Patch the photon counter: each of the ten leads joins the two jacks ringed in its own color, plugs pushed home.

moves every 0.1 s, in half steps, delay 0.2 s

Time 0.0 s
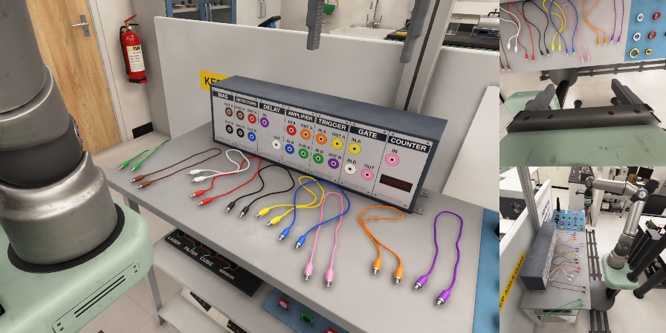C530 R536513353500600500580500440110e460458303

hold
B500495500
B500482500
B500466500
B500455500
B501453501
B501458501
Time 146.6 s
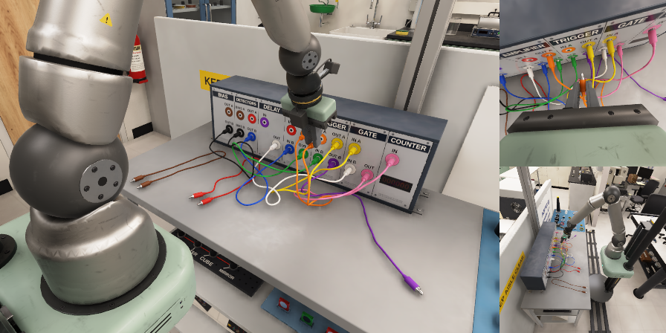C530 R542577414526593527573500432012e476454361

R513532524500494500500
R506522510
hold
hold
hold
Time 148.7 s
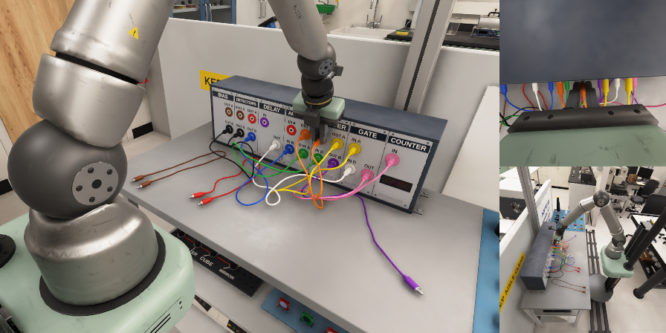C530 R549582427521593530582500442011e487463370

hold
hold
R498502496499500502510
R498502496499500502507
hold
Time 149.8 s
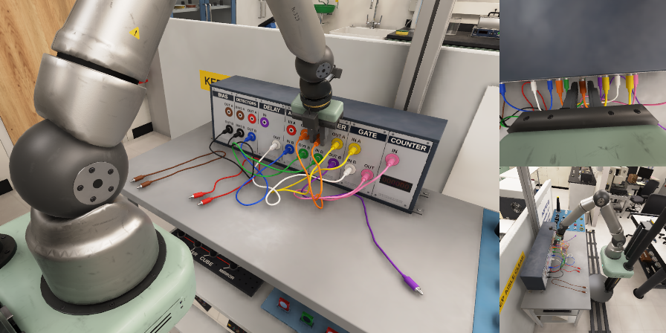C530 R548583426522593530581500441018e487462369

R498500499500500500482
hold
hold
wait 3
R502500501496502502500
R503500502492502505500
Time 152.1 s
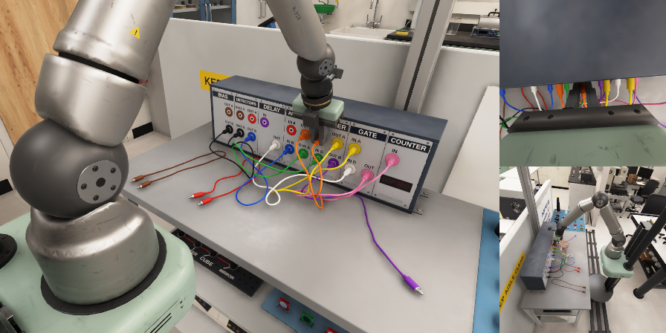C530 R548583427520594527580500440012e486463372

hold
R498492496
R493476489
R479462480500492500500
R463456473500476500500
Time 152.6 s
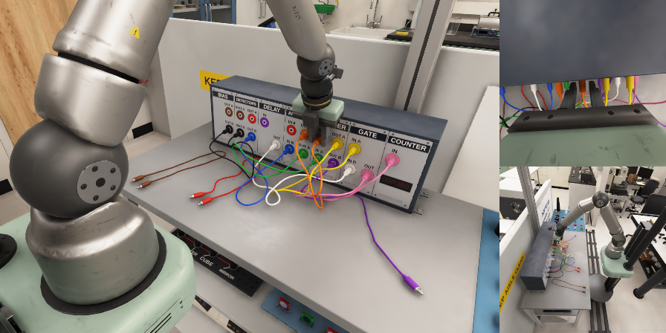C530 R548583426520594527580500440024e486463371

R452470471500456500500
R442498477500436500500
R438518484500424500500
R438522484502420501500
R438522484502418501500e530506476
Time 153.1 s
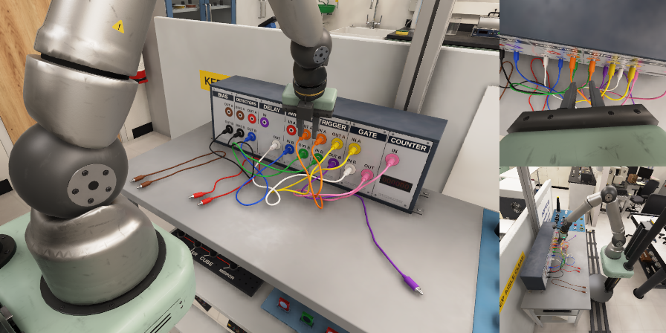C530 R537576420511594532595500468024e484456358

R438524484502418501500
R435522484500420500500
R436522483500420500500
R436522483502420501500
R438522484502420501500
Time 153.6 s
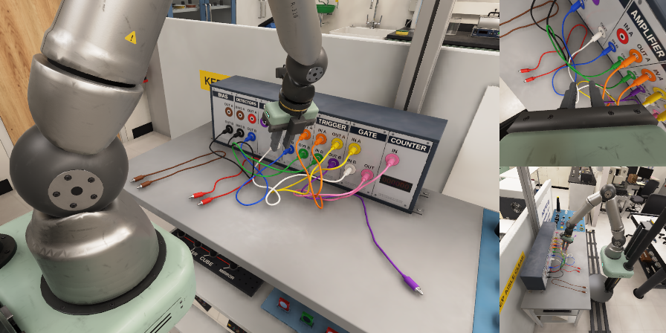C530 R520582415485594532590500544024e492457351

R438522484499418502500
R438522484499420502500
R439524482500420500500
R437522481500420500500
R434526482499422502500
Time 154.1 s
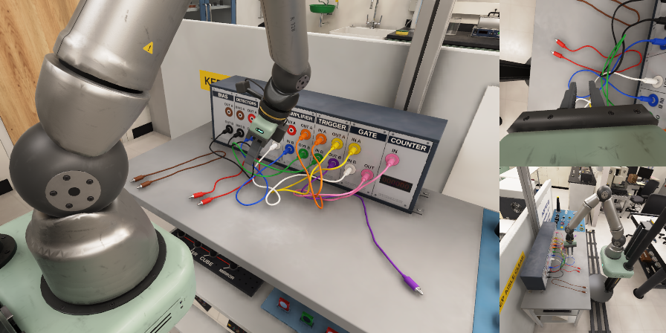C530 R502588410466593512533500594024e498461354

R433532483499424502500
R434538482499432502500
R439544482499444502500
R452542487500458500500e494522545
R467532492500474500500e493516535
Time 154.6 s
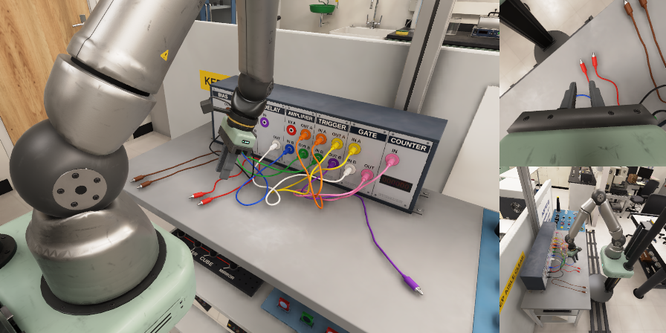C530 R484596405466593485461500592024e499466364

R480518495500488500500e497510521
R492508498500496500500e499504509
Re501502503
R500502500
hold
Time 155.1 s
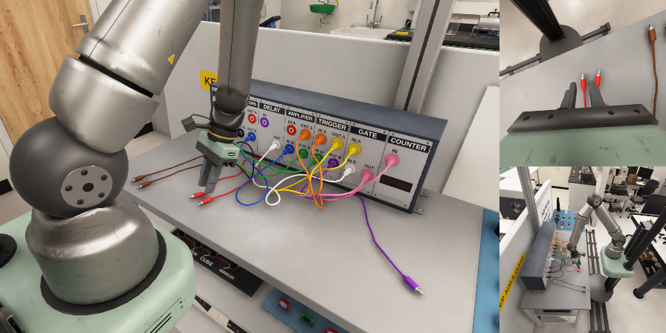C530 R475604403470593478441500581024e498470372

R500500500
hold
hold
R498520499500500500495
R498540499
R500542500
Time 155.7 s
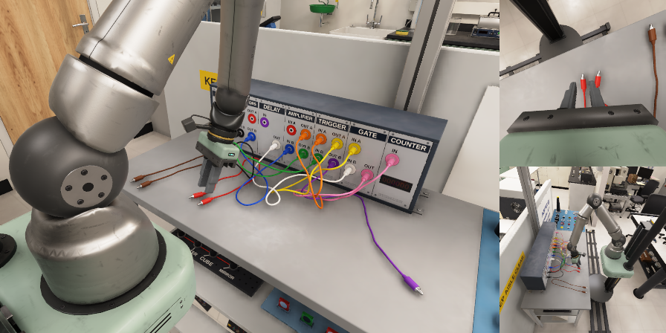C530 R475604403470593478441500581024e498470372

R500532500
R500522500
R500514500
hold
R500502500499500502481
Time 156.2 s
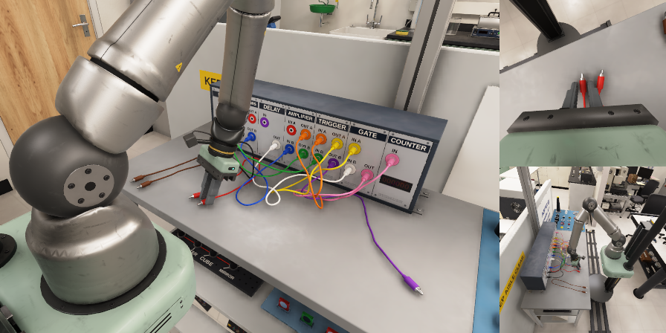C530 R475613403470593478441500581019e501477378

R500500500
hold
hold
R500496500
R500480500501506498500
R500460500501514498500
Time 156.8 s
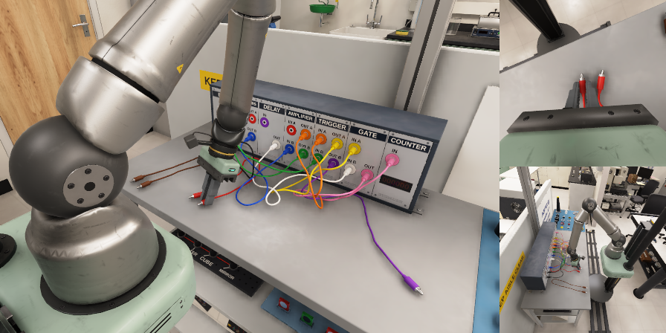C530 R475614403469592477441500581012e502478378

R506440501500530500500
R516428505500548500500
R527438509502564501500e482452436
R536454514501576503500e487464443
R541464517499582502500e490472450
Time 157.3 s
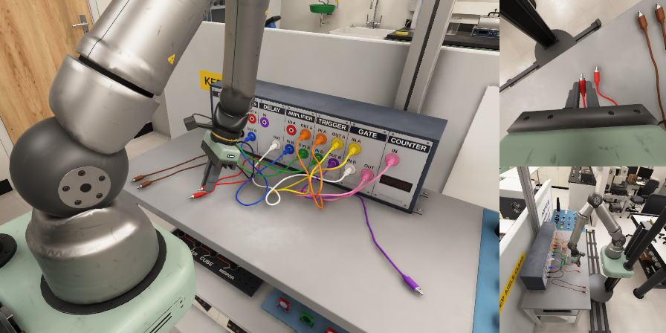C530 R478599403465593488467500594012e498465364

R542468516500584500500
R542470516500582500500
R544470517500582500500
R542470516500582500500
R542468516500582500500
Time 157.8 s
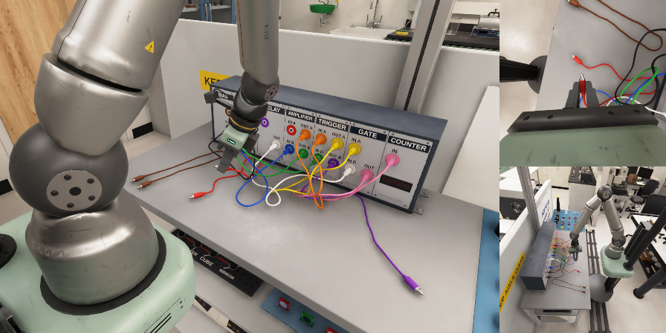C530 R488591408465593514537500593012e495459354

R542468516500582500500
R544470517500582500500
R546472521500582500500
R547472526500580500500
R551478535498576499500
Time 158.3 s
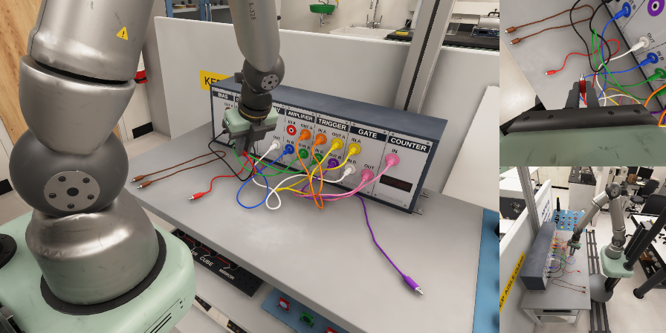C530 R500582412485593535592500538012e484453347

R554484542498572499500
R561490553501566498500
R567496563501562498500
R561506565500552500500
R550516556500538500500
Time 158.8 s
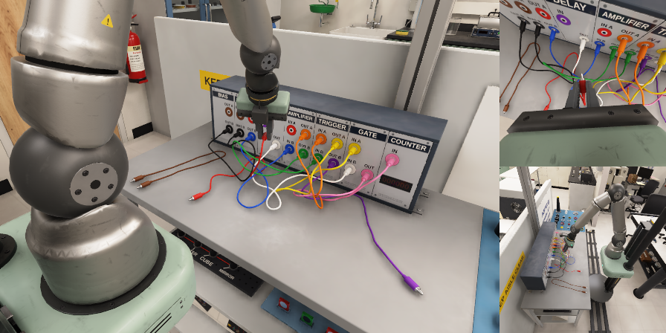C530 R515577422512593536595500469012e474452356

R536524538500524500500
R522530522500512500500
R510524511
R504512505
hold
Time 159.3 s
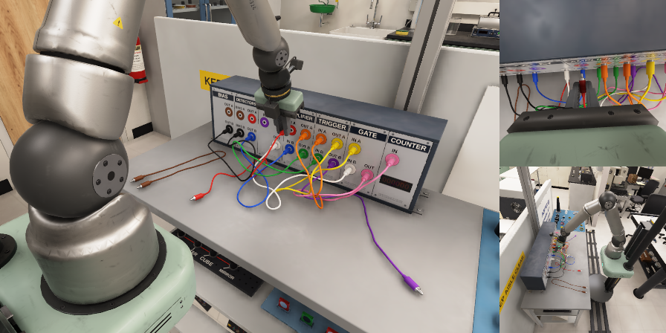C530 R527581435522593530580500440012e472459374

hold
hold
hold
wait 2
R497500501
hold
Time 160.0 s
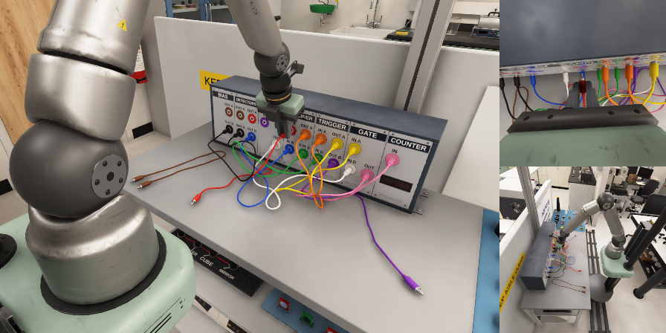C530 R527583436522593530580500440012e473460375

hold
R502500501
R506500506
R511500513
R511500516501500498500
R510500515
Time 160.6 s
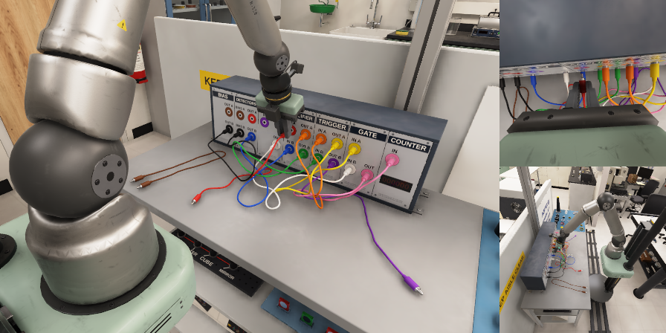C530 R528583437522593530580500440012e474461375

R511500513
R513498517504500498500
R514498520
R515498521
R511498516
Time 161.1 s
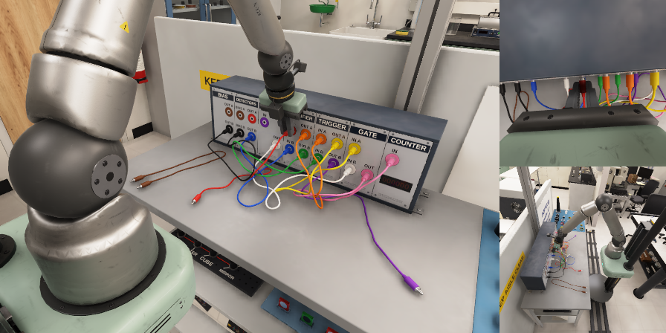C530 R530583440523593530580500440012e475463378

R510498515
R505500508504500498500
R500500500501500498500
R498500499
hold
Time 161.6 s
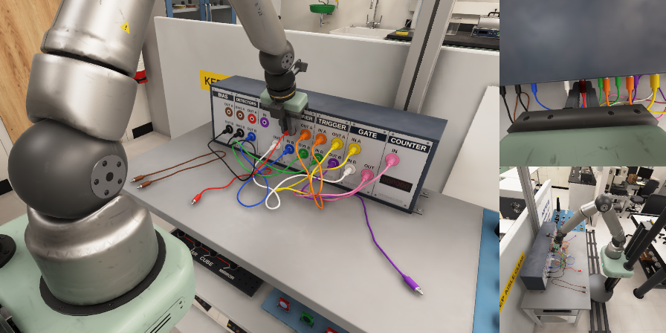C530 R530583440522593530580500440012e474463378

hold
R498500499500500500513
hold
hold
hold
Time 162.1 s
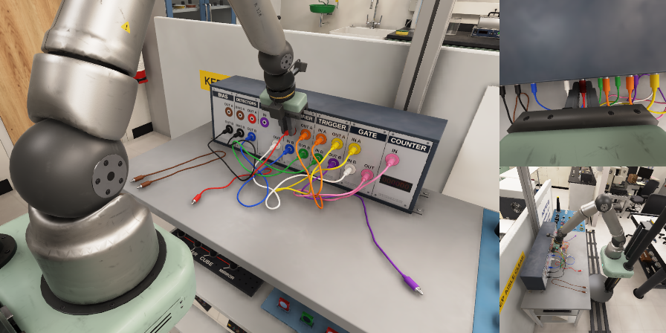C530 R530583440523593530580500440024e474462378

R497490493
R489472487
R478460478500488500500
R466458471499470502500
R461474467499450502500e516472435
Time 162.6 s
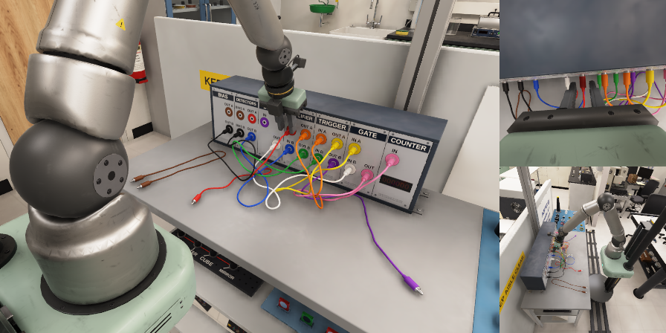C530 R528579438523593531581500441025e472460376

R456498472500432500500
R455516478500422500500
R455520478500418500500
R453520477500416500500
R453520477500416500500
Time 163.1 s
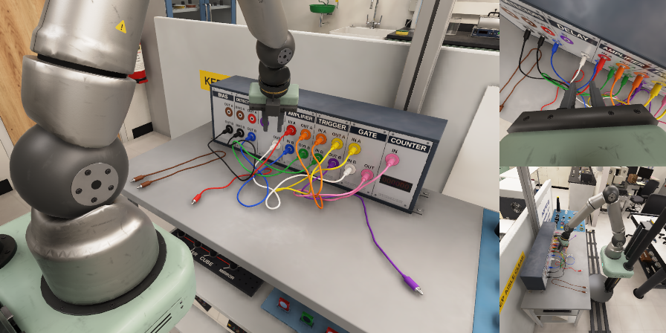C530 R517577430502593537600500495025e479455360

R453520477499416502500
R453520477499416502500
R453520477500416500500
R455520478500416500500
R456520476500416500500e518518520
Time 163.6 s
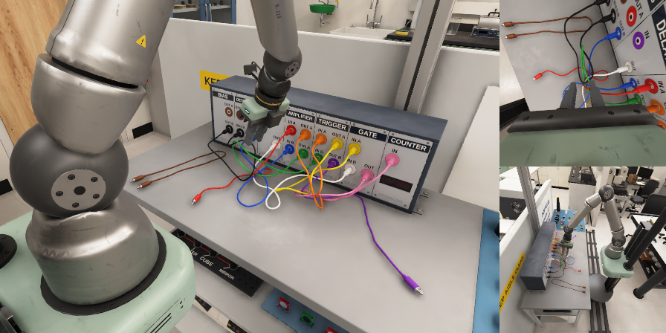C530 R504582424474593527572500569025e491458355

R454520475500416500500
R453520477500418500500
R453520477500418500500
R454520475500416500500
R454520475500416500500
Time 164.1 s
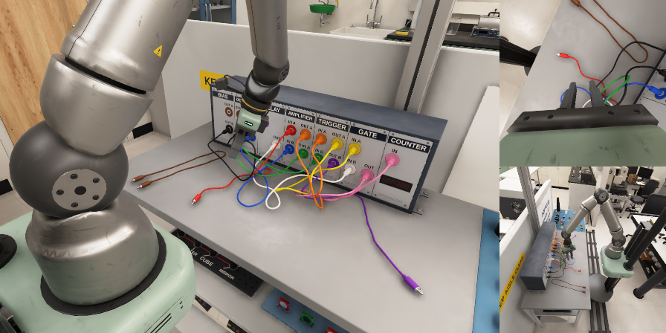C530 R491588417463593500500500600025e497463360

R452522476500418500500
R450528475498418499500
R450536475498422499500
R450544475500432500500
R456544476500448500500
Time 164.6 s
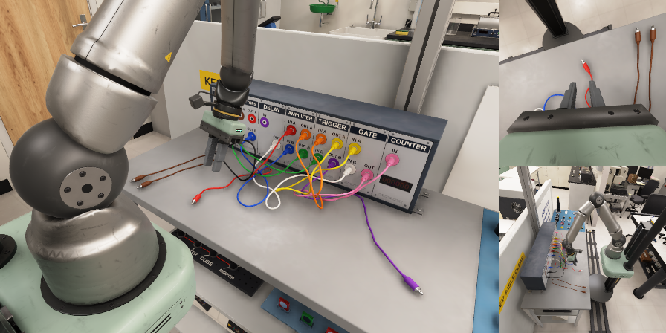C530 R478595410474593473428500569025e496468370

R468534483500466500500e484514535
R482522491500482500500e487508522
R492510498500494500500
hold
R500500500500500500500
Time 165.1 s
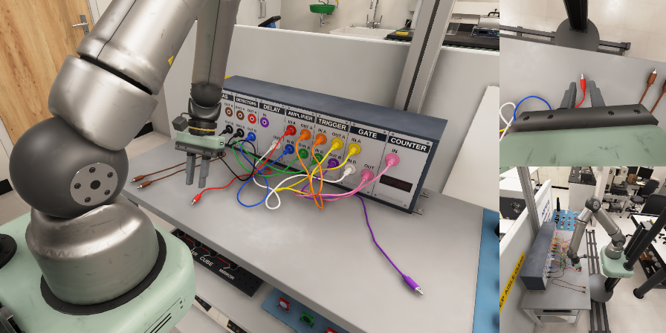C530 R469604406486593465408500538025e492472380

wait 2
R501520498500500500494
R502540497
R501542498
R501532498
R500522500
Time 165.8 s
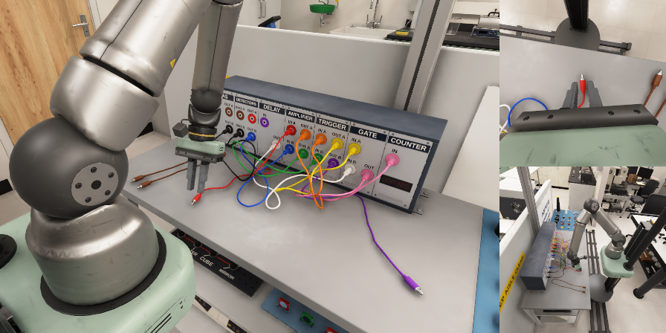C530 R469608405486593465408500538019e493476383

R500514500
R500506500
R500502500500500500482
hold
hold
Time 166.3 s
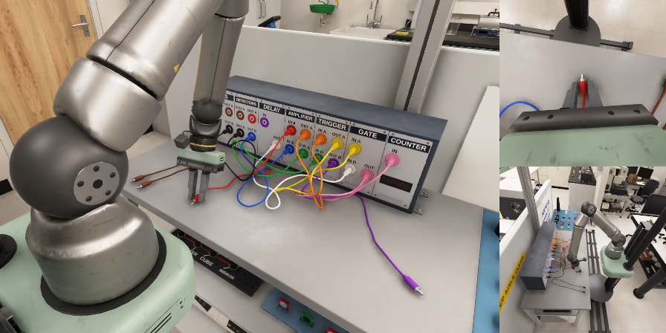C530 R469614405486593465408500538019e494479386

hold
R500498500
R500480500500506500500
R502458501500518500500
R503438507500536500500
R504428512500554500500
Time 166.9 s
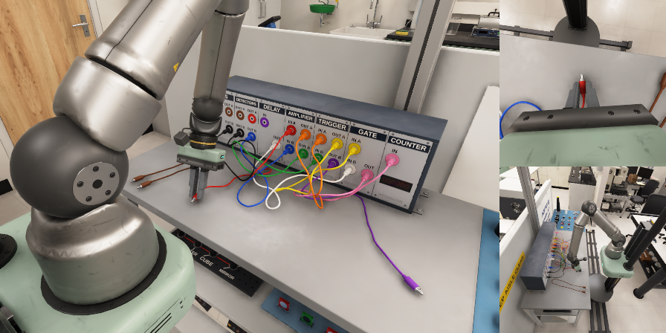C530 R469611405485593466409500542012e494478385

R509440520500570500500
R514458527499582502500
R517470531499586502500
R517472531500586500500e493474465
R517474531500584500500e485472467
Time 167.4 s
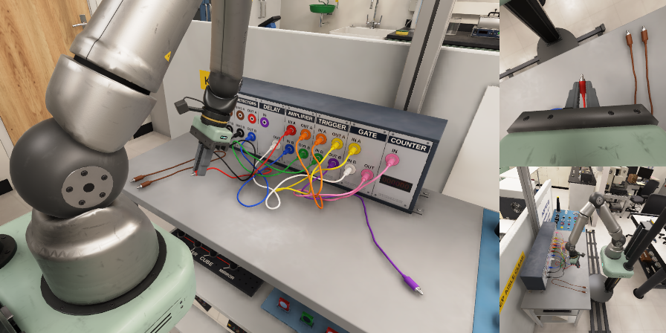C530 R472595411467593481451500587012e495467371

R515474533500584500500
R516474531501586498500
R516472531501586498500
R517472531502584501500
R517474531502584501500
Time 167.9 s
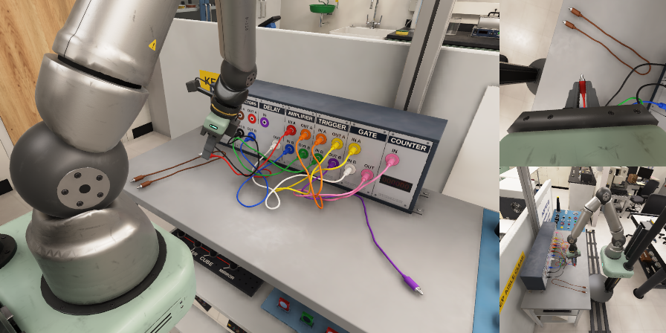C530 R476588419465593511531500595012e491460362

R516474531500586500500
R515472533500586500500
R519474535500582500500
R522478537500580500500
R525482543500576500500
